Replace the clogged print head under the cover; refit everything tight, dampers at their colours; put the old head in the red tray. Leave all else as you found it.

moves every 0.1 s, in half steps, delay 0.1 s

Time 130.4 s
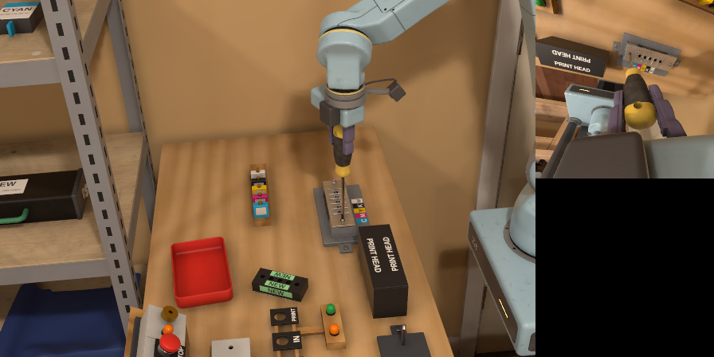C535 R524676515500600500428500569031e597590523

R507506510498402500500
R505506510498400500500e505500514
R503506510500400500500
R501506512498400500500
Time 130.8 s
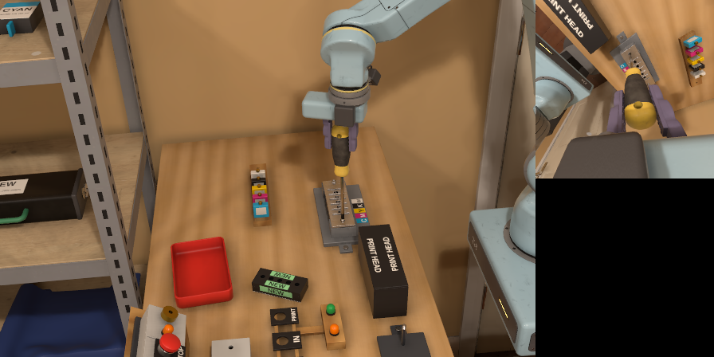C535 R525676517500600501401500512031e598590525

R499506512498400500500
R497506510498400500500
R495506510500398500500
R493506508498406500500
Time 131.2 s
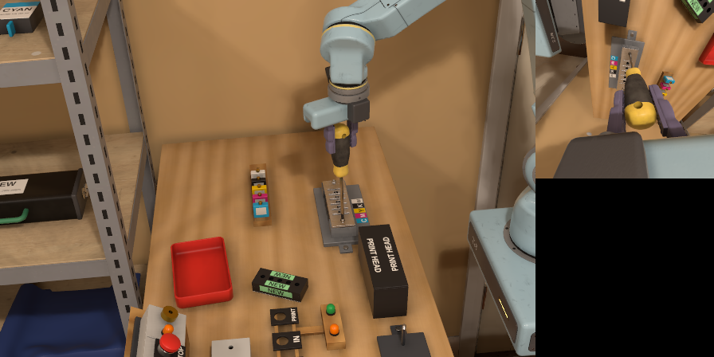C535 R525676519500600501419501442031e598591527

R494506506498436500500
hold
hold
hold
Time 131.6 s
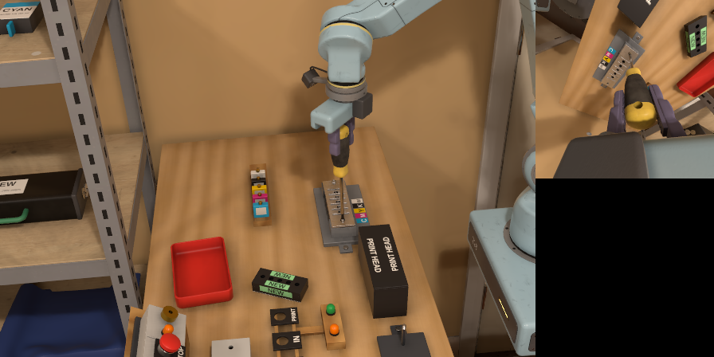C535 R524676520500600501438501422031e597591528

R498486500
R496468502500504500500
R485468521500530500500
R471484542500560500500
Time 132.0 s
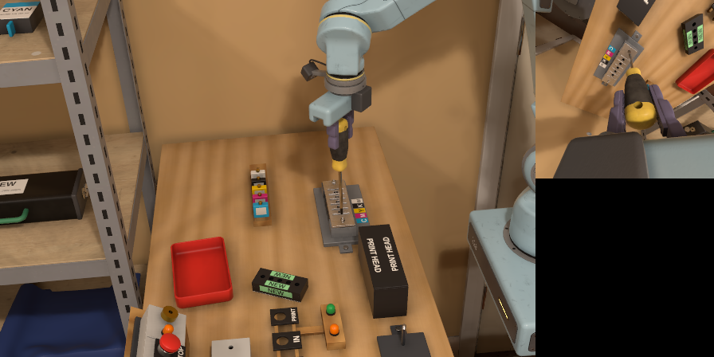C535 R523671522500600500430500428031e598591528

R456492559500584500500
R450490567500600500500
R450490571500602502500
R450492571500604502500
